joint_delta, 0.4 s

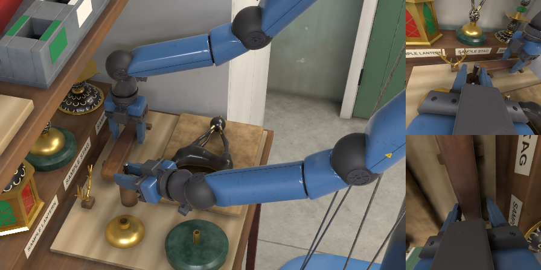R joints 14 34 44 0 -79 -74, 604 -345 34, 0 0 -100, 87 -49 0, 60. L joints -25 24 47 84 -24 -93, 644 -141 106, 61 -72 -34, -76 -65 0, 30. Torso joints 830. Base. Camera 741 825 1118, -20 -70 -68, -96 27 1

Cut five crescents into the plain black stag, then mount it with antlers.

R500497502499502501460 L498504494504502496470 B500500500
